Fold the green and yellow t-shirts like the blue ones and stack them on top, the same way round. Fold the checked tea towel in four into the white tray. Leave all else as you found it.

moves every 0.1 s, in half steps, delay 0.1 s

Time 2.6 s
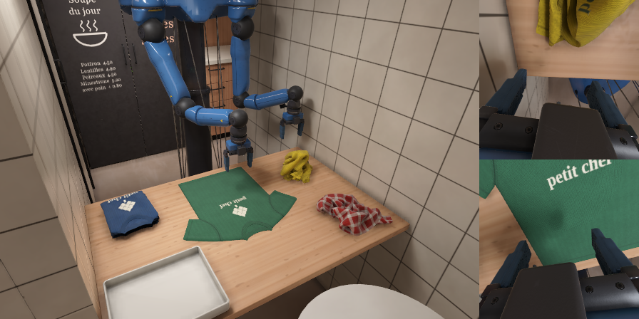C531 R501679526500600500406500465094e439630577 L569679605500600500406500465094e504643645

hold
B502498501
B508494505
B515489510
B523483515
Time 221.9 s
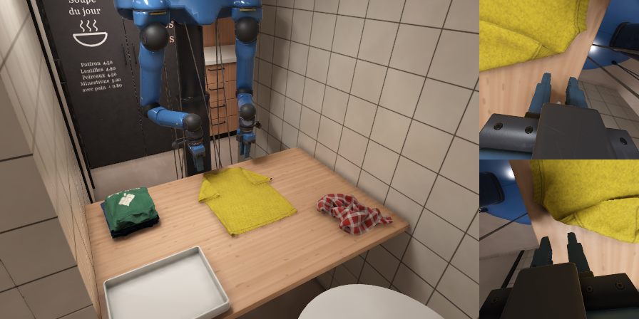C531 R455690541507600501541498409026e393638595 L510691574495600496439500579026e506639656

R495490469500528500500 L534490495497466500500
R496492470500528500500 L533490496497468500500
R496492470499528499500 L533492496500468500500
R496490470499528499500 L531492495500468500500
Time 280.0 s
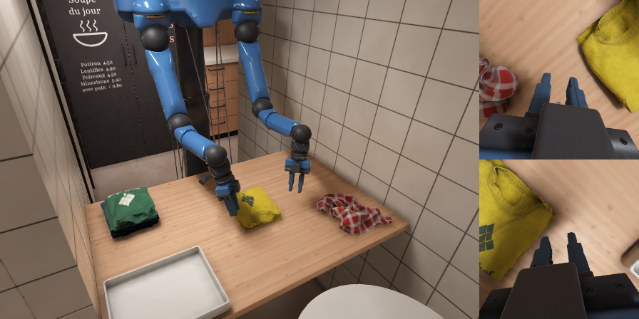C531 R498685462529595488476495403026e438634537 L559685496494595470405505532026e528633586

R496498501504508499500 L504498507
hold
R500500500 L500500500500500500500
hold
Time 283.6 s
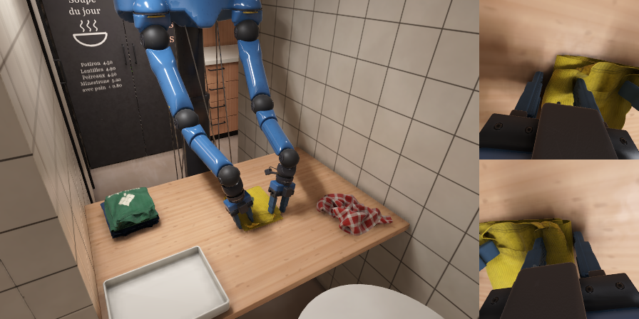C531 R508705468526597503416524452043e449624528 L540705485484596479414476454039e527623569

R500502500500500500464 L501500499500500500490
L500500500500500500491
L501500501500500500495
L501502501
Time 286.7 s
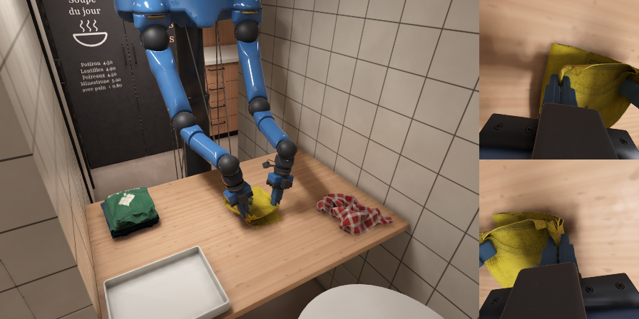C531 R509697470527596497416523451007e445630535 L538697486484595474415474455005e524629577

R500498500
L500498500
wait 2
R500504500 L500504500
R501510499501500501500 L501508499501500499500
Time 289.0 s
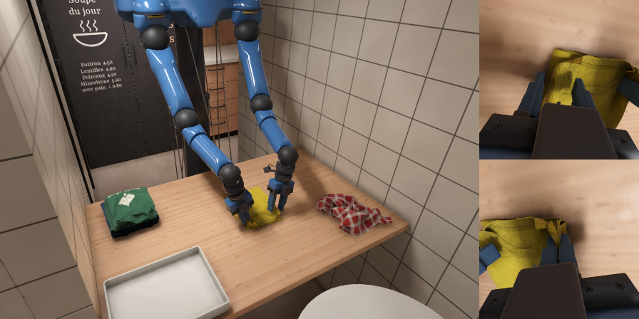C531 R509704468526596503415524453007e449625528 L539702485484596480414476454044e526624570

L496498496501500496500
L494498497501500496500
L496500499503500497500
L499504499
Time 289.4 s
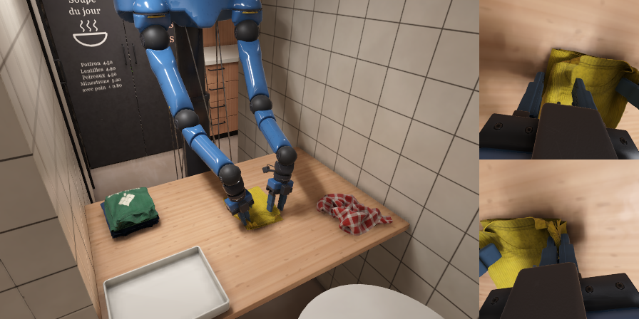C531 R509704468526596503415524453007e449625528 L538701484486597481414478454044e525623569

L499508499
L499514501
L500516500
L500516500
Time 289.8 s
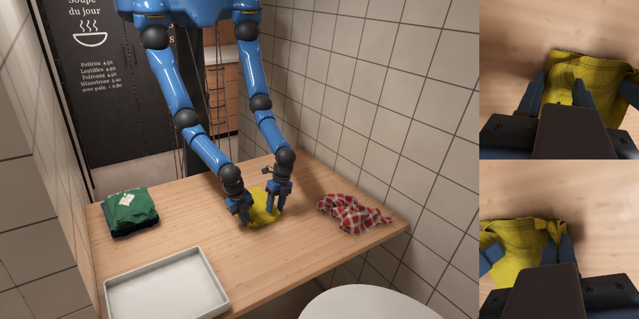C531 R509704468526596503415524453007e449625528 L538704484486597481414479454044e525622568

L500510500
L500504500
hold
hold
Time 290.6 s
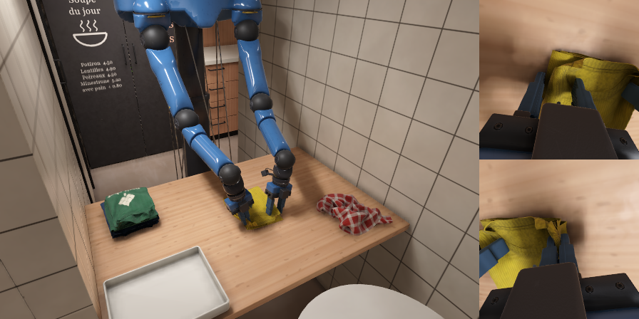C531 R509704468526596502415524452007e449625528 L537706484487597482414479454035e525620566

L494504497497500500490
L494506497499500501490
L497506497499500501490
L499506499499500501490
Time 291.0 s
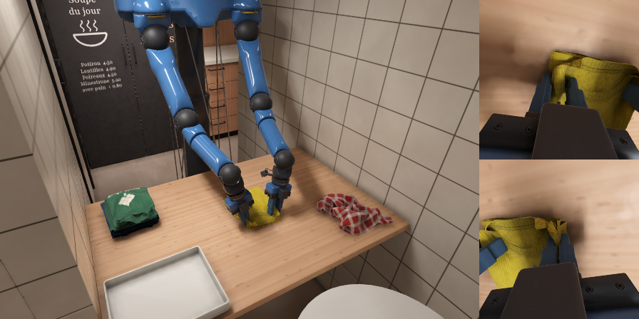C531 R509704468526596502415524452007e449625528 L537706484487597481414479454025e525620566

L500506500500500500490
L500506500500500500490
L500504500500500500492
L503504503500500500493
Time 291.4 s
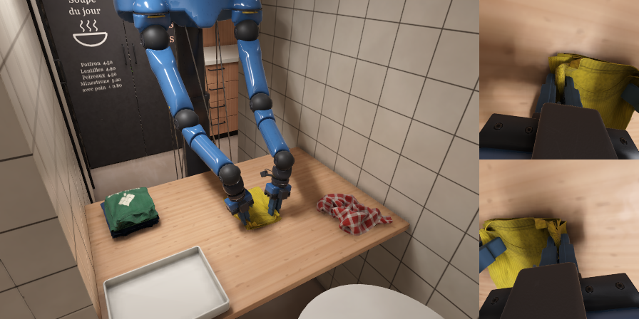C531 R509704468526596503415524453007e448625528 L537706483487597481414479454010e525620566

L503506503500500500495
L503506503
hold
hold
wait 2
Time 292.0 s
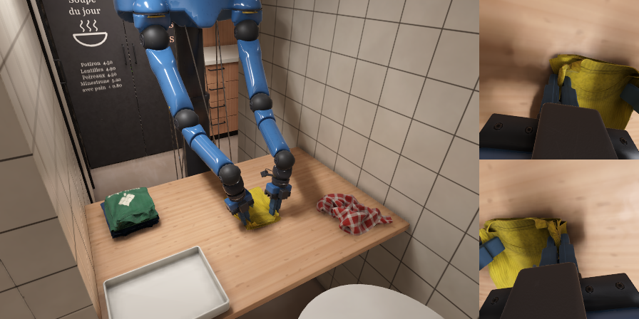C531 R509704468527596503415525453007e448625528 L537706483486597481414479454007e525620566

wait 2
R499500501499500501500 L501500504500500500500
R497492503 L500492506
R497482506497500500500 L500480508497500500500
R497474508494500500500 L498468507494500500500
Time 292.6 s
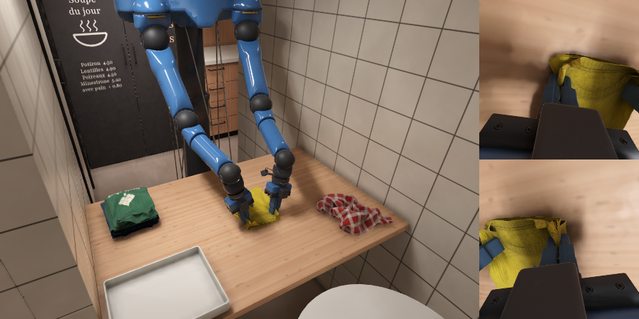C531 R509702469526596501415524452007e447627531 L537704484486597480414478454007e525624570

R494466511494500500500 L496460510494500500500
R493460510494500500500 L494454511494500500500
R493460510494502500500 L493454513493500501500
R493460513493502501500 L491454511493500501500
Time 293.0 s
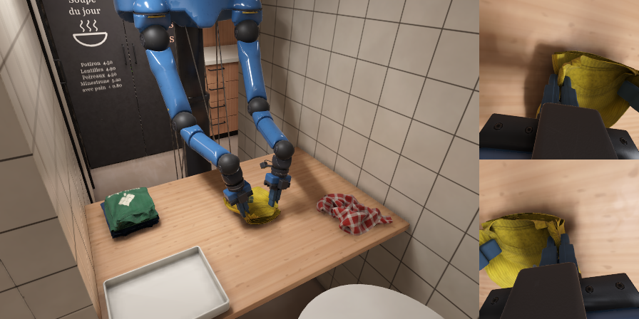C531 R508694471527596497415522452007e444631536 L535694486485596475414475455007e523630578

R493456515492500500500 L491452514492500500500
R490452518490500498500 L487448518489498500500
R483446525489502500500 L483446525489498500500
R478442529489502500500 L480442528489500500500
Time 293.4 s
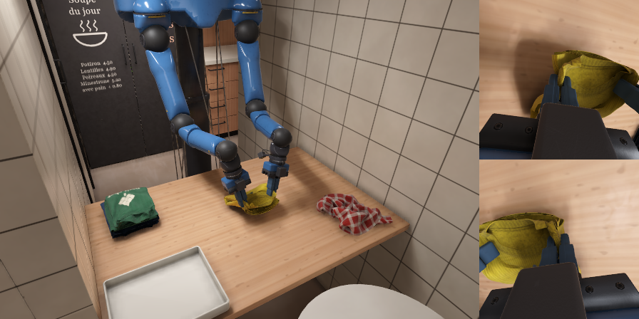C531 R505683475527596489415518451007e440636544 L533683490486593467415472456007e520635586

R477440531486502500500 L477440531486500500500
R475440532486502500500 L475440532486500500500
R475442532487502501500 L475442532487498501500
R474446531489502500500 L475446532489498500500
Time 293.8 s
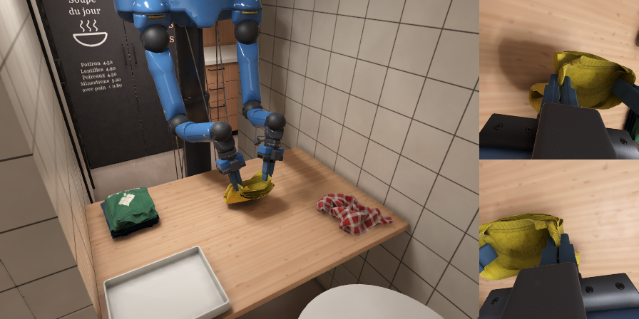C531 R500670482527594478414513451007e435640552 L527670497486589457415467459007e517640596

R471448531490502501500 L471448531489500500500
R466448528490500501500 L466448528490500501500
R457446527490500501500 L457446527490500501500
R449446527490502504500 L449446527490500501500
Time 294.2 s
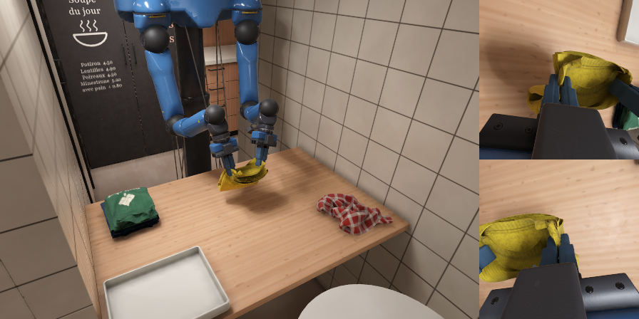C531 R492658489527592471414509450007e430643558 L520658504486585450415464461007e513643604

R444446526490502504500 L446446524490500501500
R443448522490502504500 L443448524491500503500
R444452520491502503500 L443452522491500503500
R446456519490502501500 L446456519493500501500
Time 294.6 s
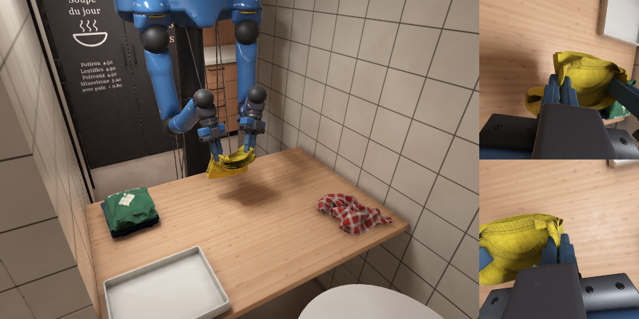C531 R480646494525590464413504451007e425644562 L507646509486581444416460464007e510644608

R452462516489502500500 L452460516494500503500
R459468512490502498500 L460466513496500501500
R470478509494502500500 L470478509497502500500
R482486504496500501500 L482486504497502500500
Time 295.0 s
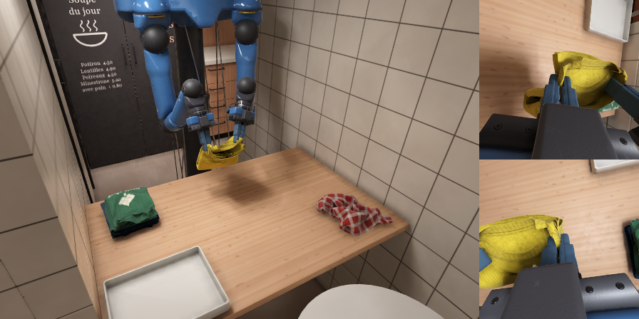C531 R471639497525587457412502452007e421645566 L498639512485579441416458466007e508644608

R492494500 L493492501499500501500
L499498501
hold
hold
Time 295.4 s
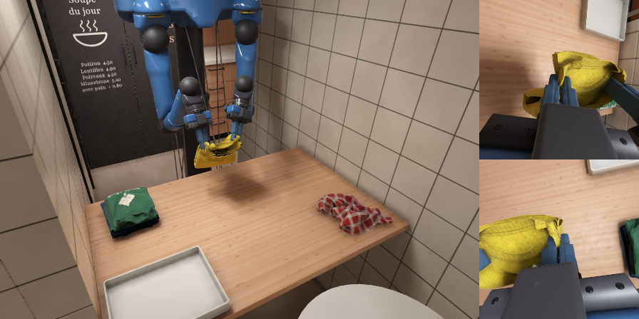C531 R470639497525587457412501452007e421645566 L497638512485579440416458466007e508644608

hold
R499500501
hold
hold
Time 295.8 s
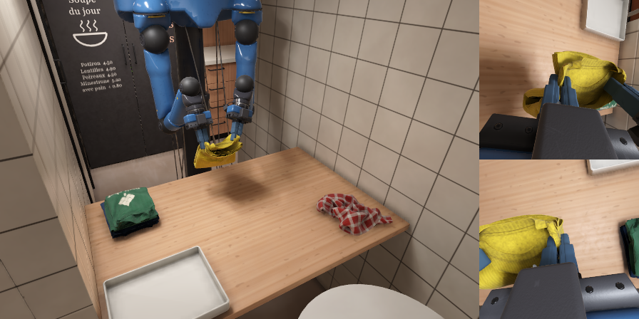C531 R470639497525587457412501452007e421645567 L497638512485579440416458466007e508644608

hold
hold
hold
hold
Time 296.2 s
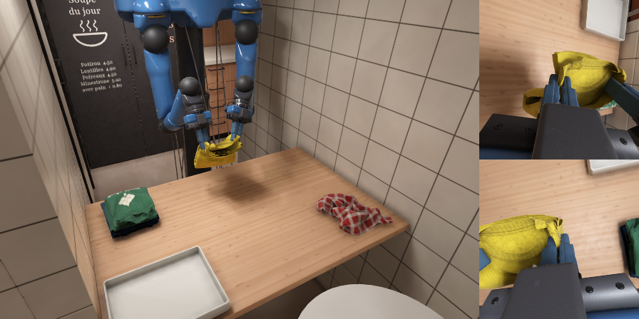C531 R470639497525587457412501452007e421645567 L497638512485579440416458466007e508644608

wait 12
B499498500
B497493500
B495486500
B492479500
B488472499
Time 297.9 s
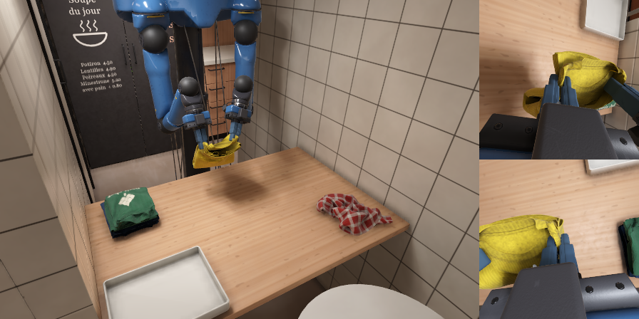C531 R466639497524587456412500452007e415645566 L494639512484579440416457466007e502644608

B485466499
B484461500
B483459500
B482457500
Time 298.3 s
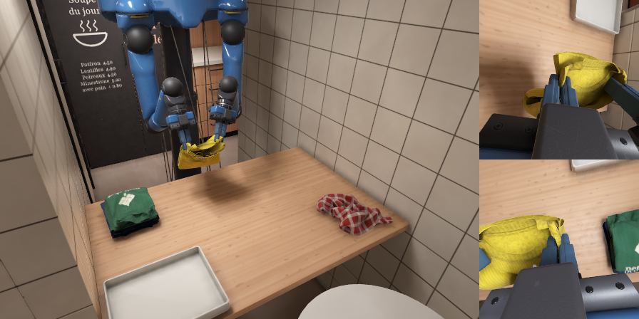C531 R448639495525587456412501452007e397645564 L476638510484579440416458466007e484644606

B482456500
B482457500
B483460499
B484463499
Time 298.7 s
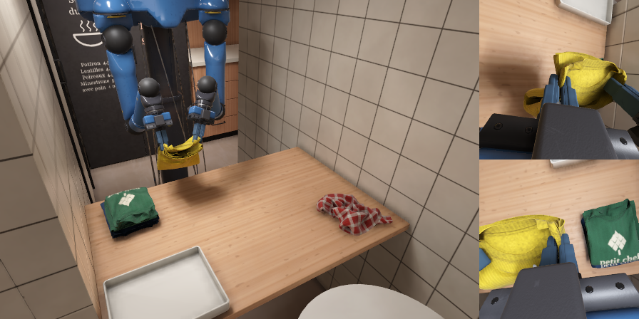C531 R427639493525587457412501452007e377645562 L455638508484579440416458466007e464644603

B487467500
B489473500
B492480500
B494487500
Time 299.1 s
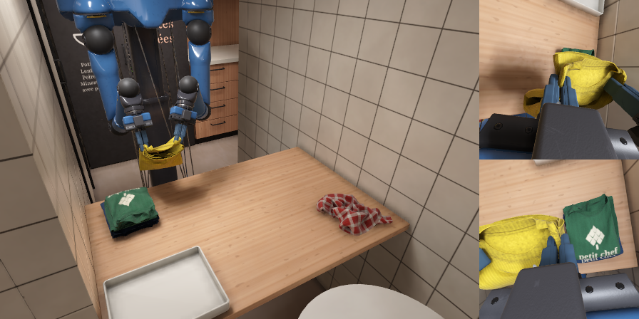C531 R412639491525587456412501452007e363645560 L440638506485579440416458466007e450644602

B497494500
hold
hold
hold
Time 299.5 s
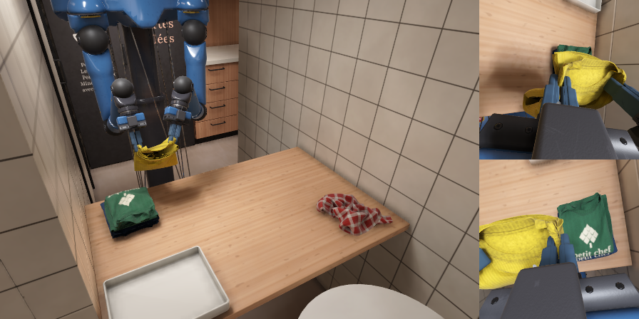C531 R410639491525587456412501452007e362645560 L437638506484579440416458466007e449644602

hold
hold
hold
hold
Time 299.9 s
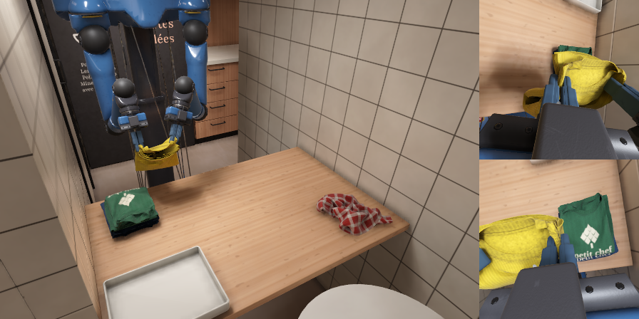C531 R410639491525587456412501452007e362645560 L438638506484579440416458466007e449644602

R501498501
hold
hold
hold
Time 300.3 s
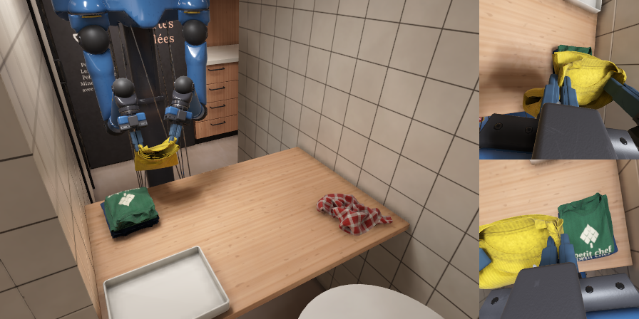C531 R410638491525587456412501452007e362645560 L438638506484579440416458466007e449644602

hold
hold
hold
R500500500
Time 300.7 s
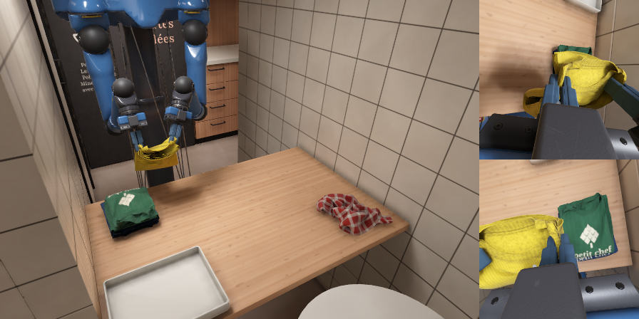C531 R410638491525587456412501452007e362645560 L437638506484579440416458466007e449644602

R496500499 L496500499
R486500494 L487500496
R472500488 L472500491
R455502482497498503500 L456500484500498503500
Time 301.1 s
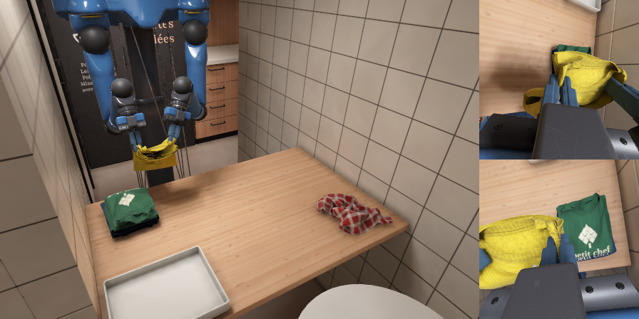C531 R407639490525587457412501452007e361645561 L435639505484579440416458466007e448644601

R444504476 L444502479
R434504472499498504500 L434504477500498503500
R428504469498498507500 L428504475500498503500
R427504467498498507500 L427504473500498503500
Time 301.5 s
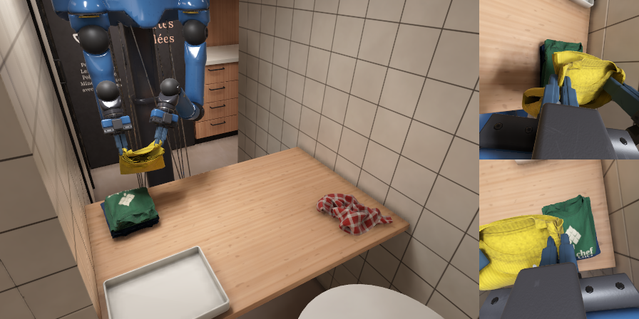C531 R393640484523587456413498450007e358645561 L421640500484578440418456465007e444642596

R430504470500498506500 L431506475500498503500
R438506473500500506500 L437506478501498504500
R449508479501500507500 L449506482
R465508487 L465506489
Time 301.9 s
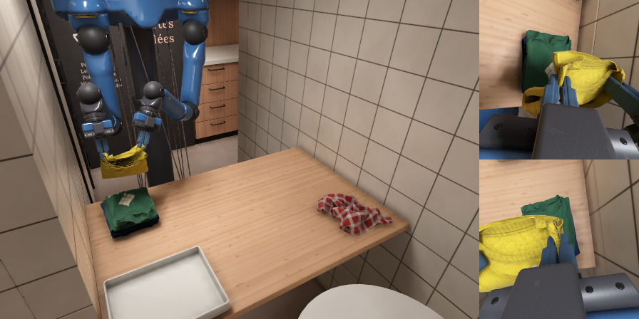C531 R380641478520588457414495449007e357645559 L407641494483579441419455463007e439640591

R480508491501500504500 L480508494501500501500
R493512496504500504500 L496514496
R501518496506500503500 L504520496501500501500
R504524493 L506526494503500503500
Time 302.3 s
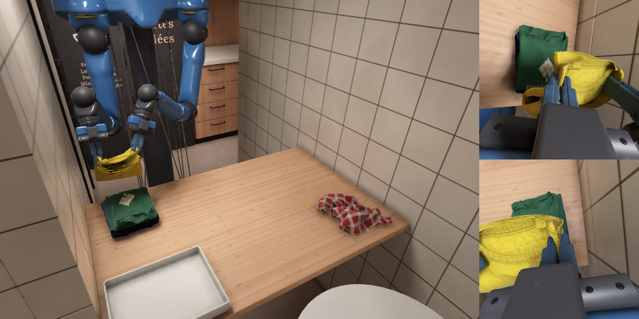C531 R377644476518590460414494449007e356645559 L404644493482579441419454463007e438640591

R506528492501500501500 L506528494
R504528493501500501500 L506528494501500501500
R503526494501500501500 L506524494503502500500
R503518494501500501500 L504518496
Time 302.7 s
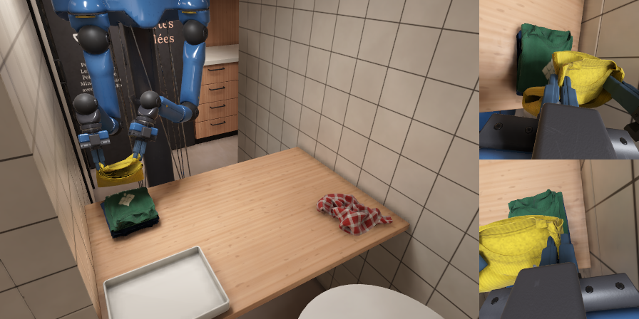C531 R378650475518590461414495449007e356645560 L405650491481580443420454462007e439641592

R503510497 L503510497
hold
hold
hold
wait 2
